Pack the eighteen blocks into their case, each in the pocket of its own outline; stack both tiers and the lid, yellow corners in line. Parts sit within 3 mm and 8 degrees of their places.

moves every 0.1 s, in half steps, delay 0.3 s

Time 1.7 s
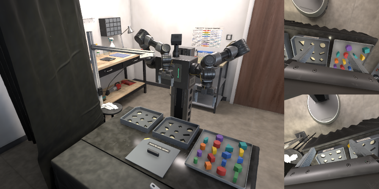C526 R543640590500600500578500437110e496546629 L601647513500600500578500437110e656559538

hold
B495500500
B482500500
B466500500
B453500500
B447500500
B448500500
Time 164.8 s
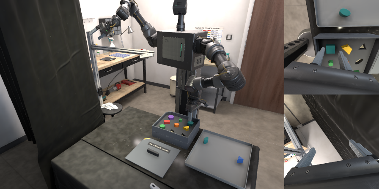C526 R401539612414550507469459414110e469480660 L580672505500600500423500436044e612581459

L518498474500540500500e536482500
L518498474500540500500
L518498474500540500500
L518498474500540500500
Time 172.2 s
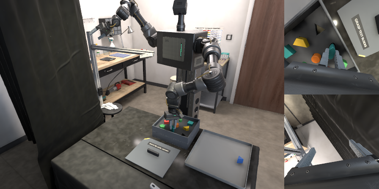C526 R401539612414550507469459414110e469480660 L544680490500600500402500481018e590583462

L500514500
hold
hold
L500502500500500500511
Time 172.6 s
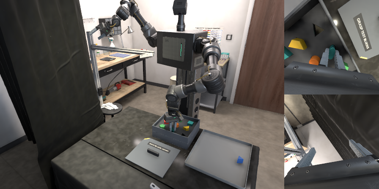C526 R401539612414550507469459414110e469480660 L544684490500600500402500481018e590586462

hold
hold
hold
L500484500
L500456500
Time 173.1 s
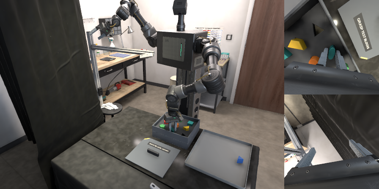C526 R401539612414550507469459414110e469480660 L544684490500600500402500481029e590586462

L515436490500498500500
L542434474500496500500e548450477
L572450455500494500500e580452476
L589474445500494500500
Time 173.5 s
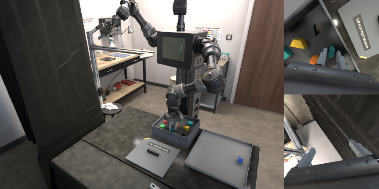C526 R401539612414550507469459414110e469480660 L544681490500600500402500481029e590584462

L597494440502494500500
L598500438502494498500
L598500436500494500510
L596500438500494500500
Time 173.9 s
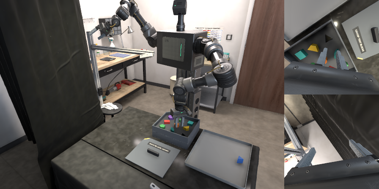C526 R401540612414550507469459414110e469480660 L555671483499600500403499477029e604575457

L596500438500494500500
L598500438500494500500
L598500438498494500500
L598500438498494500500
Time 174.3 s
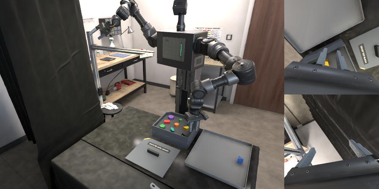C526 R401539612414550507469459414110e469480660 L575671470500600500404500473032e627572458

L596500438500494500500
L598500438500494500500
L597504440500494500500
L595510440500494500500
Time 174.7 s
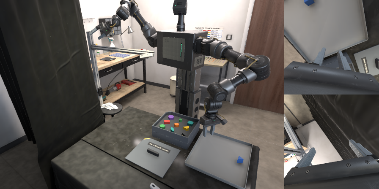C526 R402539612414550507469459414110e469480660 L594671457500600500405499470039e645568463

L595520440500494498500
L593534441500494498500
L577548450498494500500e500508500
L557560464498496500500e483516492
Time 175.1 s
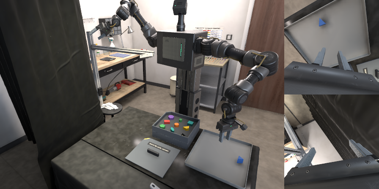C526 R401539612414550507469459414110e469480660 L613672445500600500406500466039e657565468

L532560479
L515550490
L504534498
L500522500
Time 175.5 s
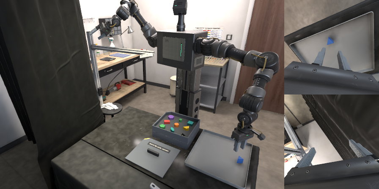C526 R402539612414550507469459414110e469480660 L629680435500600500407500462039e657567468

L500512502
hold
hold
L500500500
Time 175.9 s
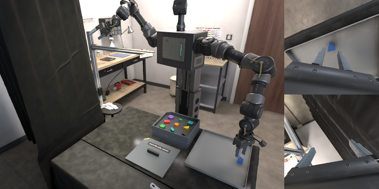C526 R401539612414550507469459414110e469480660 L631688434500600500407500462039e654571467

hold
L500504500
L500518500
L498534498500498500500
L498536498
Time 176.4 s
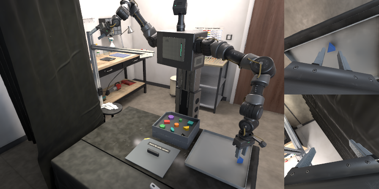C526 R401539612414550507469459414110e469480660 L631689434500600500407500462039e653571467

L500526500
L500512500
hold
hold
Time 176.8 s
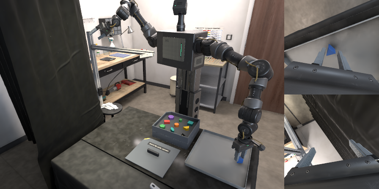C526 R401539612414550507469459414110e469480660 L631695434500600500408500461039e650575466

L500500500500500500461
hold
hold
hold
